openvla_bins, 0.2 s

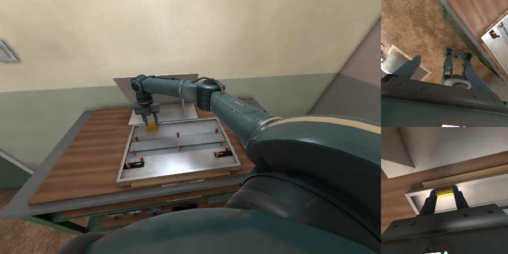R -203 -22 660, 1 74 67, 99 -11 12, 40. L -384 87 73, 0 74 67, 78 -42 47, 110. Base. Head -39 42. Camera 485, 0 -74 -67

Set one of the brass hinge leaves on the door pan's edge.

128 128 128 128 128 128 126 128 128 128 128 128 128 255 128 128 128 128 128
